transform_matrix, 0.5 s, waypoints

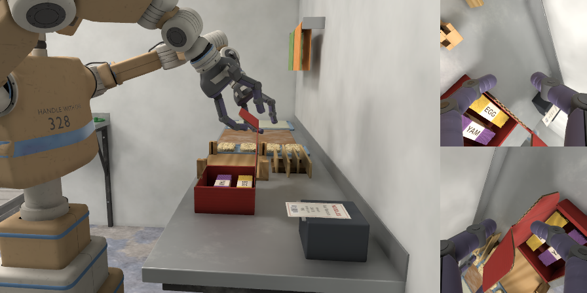R 591 -132 242, 57 33 -75, -65 -38 -66, 37, tips 0 -27 146, 0 27 147. L 633 144 185, 54 -31 -79, 68 -39 62, 38, tips 0 27 147, 0 -27 147. Base. Camera 604 -933 343, -10 97 -21, 99 10 0
right matrix: 0.503 -0.652 0.567 0.591 -0.864 -0.379 0.331 -0.132 -0.001 -0.657 -0.754 0.242; gripper: 0.037; thumb: 0.000 -0.027 0.146; index: 0.000 0.027 0.147
left matrix: 0.502 0.679 0.537 0.633 0.865 -0.395 -0.309 0.144 0.002 0.619 -0.785 0.185; gripper: 0.038; thumb: 0.000 0.027 0.147; index: 0.000 -0.027 0.147
base: 0.000 0.000 0.000

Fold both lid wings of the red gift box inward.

right matrix: 0.500 -0.679 0.538 0.632 -0.866 -0.393 0.309 -0.155 0.001 -0.620 -0.784 0.185
left matrix: 0.502 0.679 0.536 0.634 0.865 -0.394 -0.311 0.145 0.000 0.620 -0.785 0.184; thumb: 0.000 0.028 0.147
